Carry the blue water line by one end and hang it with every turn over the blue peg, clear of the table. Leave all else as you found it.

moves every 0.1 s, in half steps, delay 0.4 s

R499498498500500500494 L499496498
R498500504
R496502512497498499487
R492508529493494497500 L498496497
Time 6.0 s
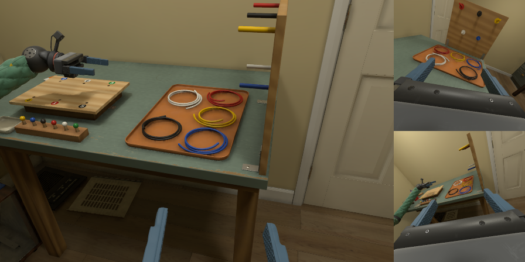C532 R504566306503507600598518495110e498663177 L420583481599511490491491401110e268622421

R489514550491492494494
R485522573487488491500
R482528587483486492493
R480530596480484491500
R479532601482484490493
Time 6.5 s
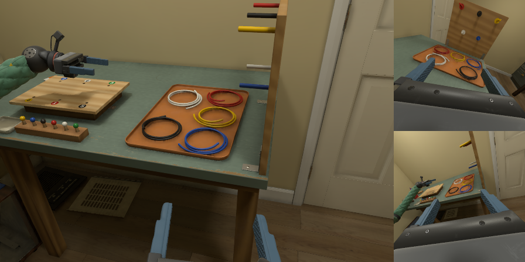C532 R503567311501510599599517498091e500662179 L420583481599512490491491401110e268622421

R481532600482486490500
R481532600482486490494
R481530597482484490500
R478532599480484491493e522470598
R480530598480484491500e517468598 L501496497
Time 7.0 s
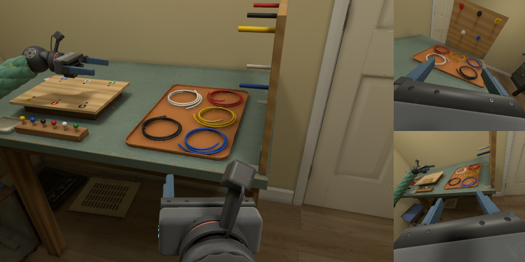C532 R499576336489525596599509509077e509656197 L420583481599512490491491401110e268622421

R481530597482484490493e516464596
R481530597482484490500e512462594
R481532600482486490494e508460599
R481528597482486490500e505456597
R481530597482484490493e501456599 L498496497
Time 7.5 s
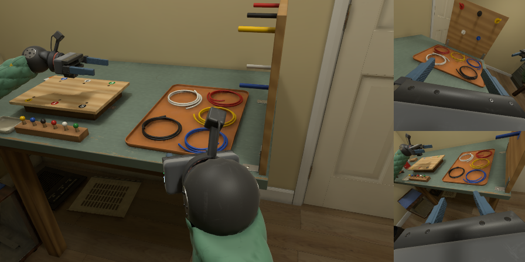C532 R494584362479543588598504522057e515648221 L420583481599512490491491401110e268622421

R481530597482484490500e496454602
R482530599482486490500e491454601
R483532596482486490500e485454600
R484538593482486490500e481456597
R484546591483486492500e475464594
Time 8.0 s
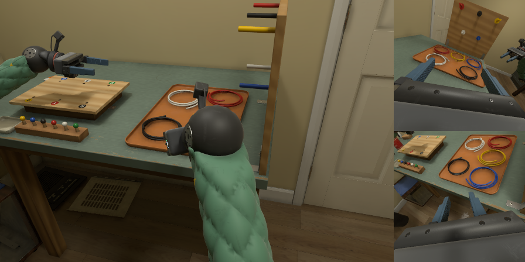C532 R490594389471559576593500536044e518637244 L420583481599512490491491401110e268622421

R485552588486488492500e470470588
R486552575488490493500e468478577
R489550561491492494500e470486564
R494536542494496494500e475492547
R497522525498498497500
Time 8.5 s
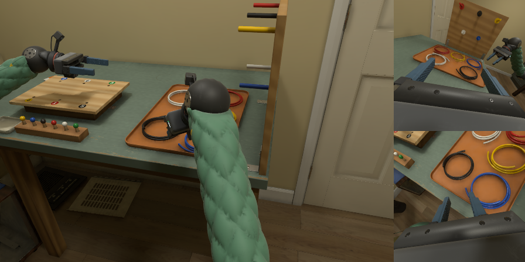C532 R486606417467573559587500549044e513624273 L420583481599512490491491401110e268622421

R497510514499498498500
hold
R499498498
hold
hold
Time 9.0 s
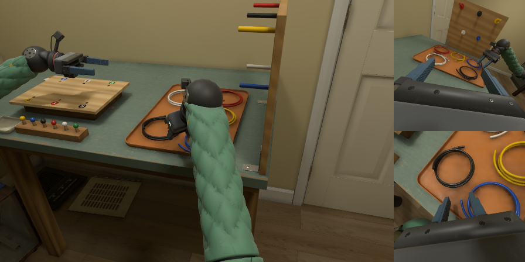C532 R484615427467578554585500553044e509622281 L420583481599512490491491401110e268622421

hold
R498494497
R500492496
R500492496
hold
hold
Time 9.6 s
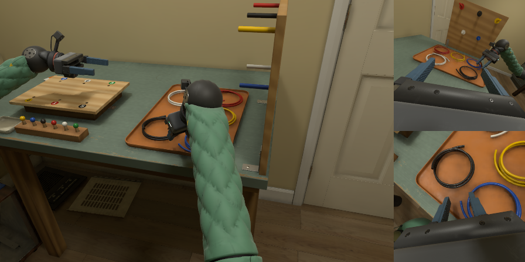C532 R484616428467578553585500553044e508622282 L420583481599512490491491401110e268622421

R498498497500504500471
R495502496500506500500
R494504494500506500500
R496506493500506500500
R497506495500506500500
R497508495500506500500
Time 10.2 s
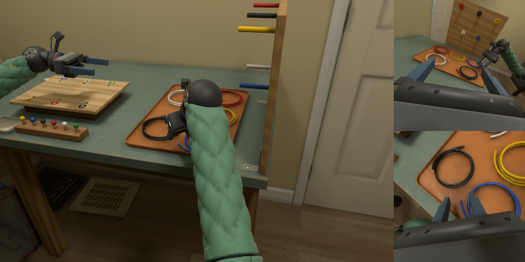C532 R484616427468578554586500551044e509622282 L420583481599512490491491401110e268622421

R498510494
R502512492
R502510492
R501506494
R502502496
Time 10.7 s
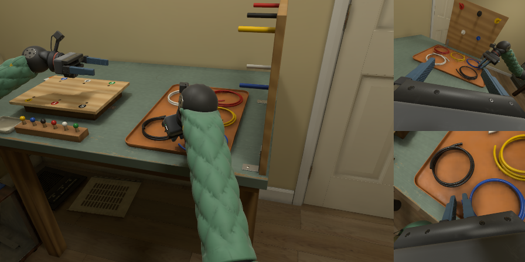C532 R483618427470578555588500547015e509625280 L420583481599512490491491401110e268622421

R503502498
R502504499
R499504498
R498506497
R498506497
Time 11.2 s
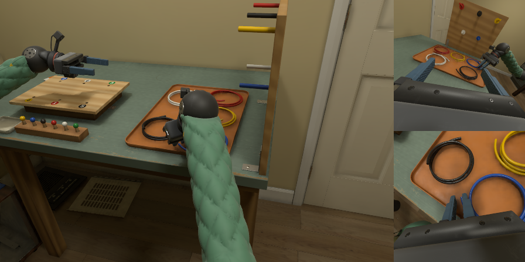C532 R484621426470578555588500547015e509626279 L420583481599512490491491401110e268622421

R498502497
hold
R499500498500500500485
hold
hold
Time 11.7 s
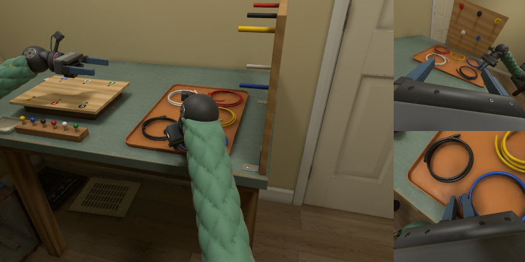C532 R484623426470578555588500547015e509627278 L420583481599512490491491401110e268622421

hold
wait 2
R499490498
R502474499
R506452501502502496500
R509432504505506490500e505464518
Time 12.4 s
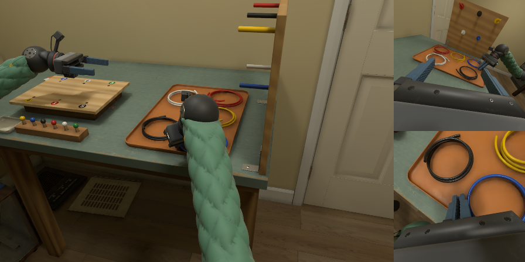C532 R484623426470578556588500547006e509627278 L420583481599512490491491401110e268622421

R517420508508510483500e507454519
R529412515511516476500e512442519
R538412519512520474500e512436519
R546416523512522471500
R552422526511522469500
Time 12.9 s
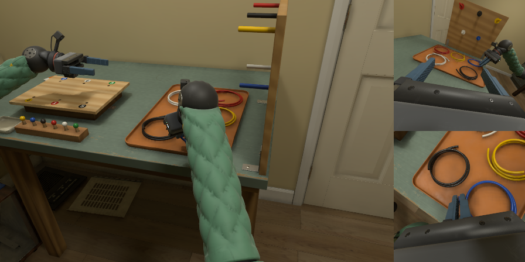C532 R486613427476578558590495544006e510622279 L420583481599512490491491401110e268622421

R558426527510520467500
R559434529508520469500
R562440530508520469500
R555452527508520471500
R543462520505516478500
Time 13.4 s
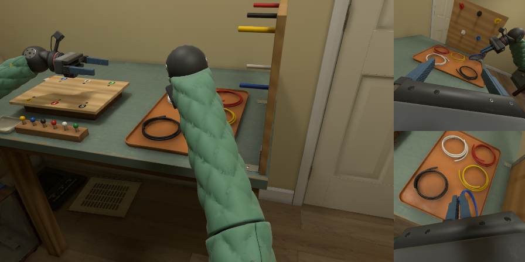C532 R497592433506574567591469527006e514605283 L420583481599512490491491401110e268622421

R526476512503510486500
R512488504
hold
hold
hold
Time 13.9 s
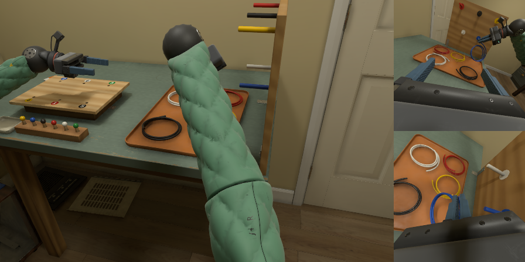C532 R511580440534566567584447510006e514589287 L420583481599512490491491401110e268622421

hold
hold
hold
R498496497
hold
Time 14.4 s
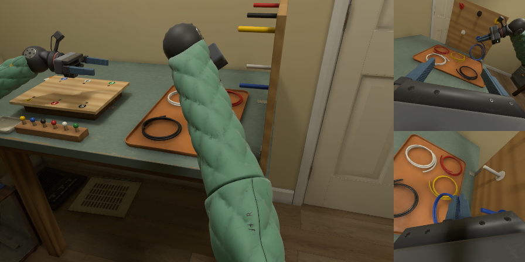C532 R512580440534565567584446510006e514589287 L420583481599512490491491401110e268622421

hold
hold
hold
hold
hold
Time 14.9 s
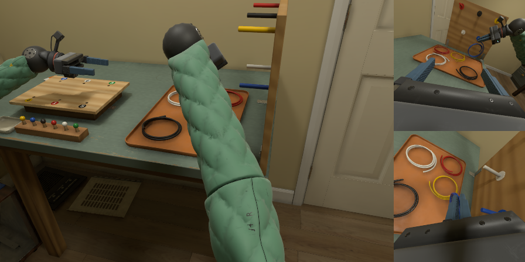C532 R512580440534565567584446510006e514589287 L420583481599512490491491401110e268622421

hold
hold
hold
hold
hold
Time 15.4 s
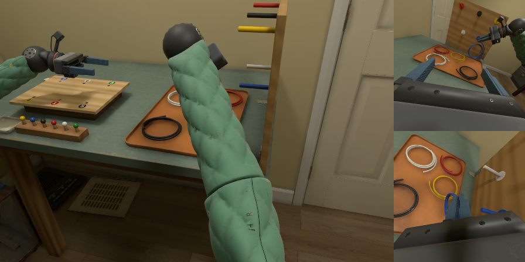C532 R512580440534565567584446510006e514589287 L420583481599512490491491401110e268622421

hold
R499494498500502496500
R500490500500504493500
R500484500501506487500
R503480498501510483500e489490519
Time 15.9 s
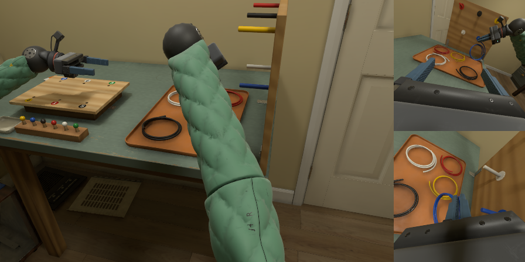C532 R512580440534565567584446510006e514589287 L420583481599512490491491401110e268622421

R504474500501514476500e486478526
R507470503501516471500e486462526
R508470502501518468500e492440521
R510472501500518469500e489426516 L498496497
R513476499498518471500e483418522
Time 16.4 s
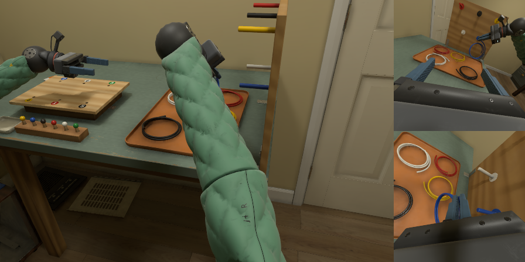C532 R513577441547560565576435504006e513585289 L420583481599512490491491401110e268622421

R516478499498520471500e477414527
R521488499497520469500e472422527
R523486499495518470500e467422530
R533490493494516475500e470434524
R545492488495514482500e475442516
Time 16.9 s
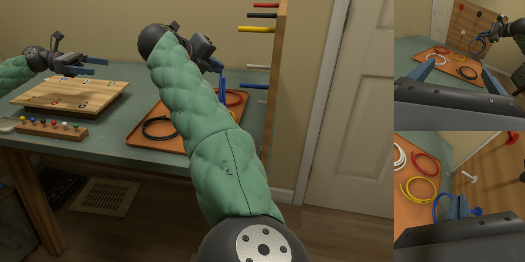C532 R516571442570546556558419494006e512570291 L420583481599512490491491401110e268622421

R551494484498508489500e483446504
R558496482e494462494
R556498481e504488491
R555502482500500500500e509510492
R542510485
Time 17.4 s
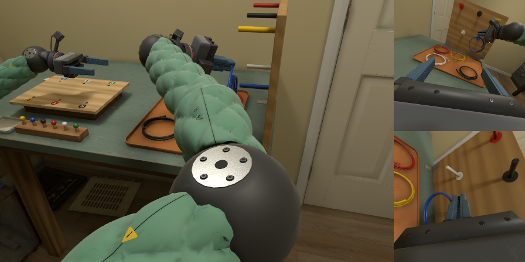C532 R525570441585530543537407491006e507550294 L420583481599512490491491401110e268622421

R530516488
R515518493
R503514498
R499506498
R498500497
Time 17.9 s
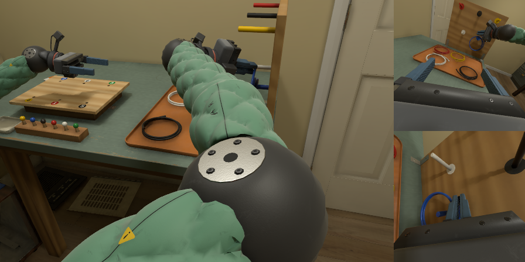C532 R539572437586529542536407491006e510545289 L420583481599512490491491401110e268622421

hold
hold
hold
R499496498500500500514
hold
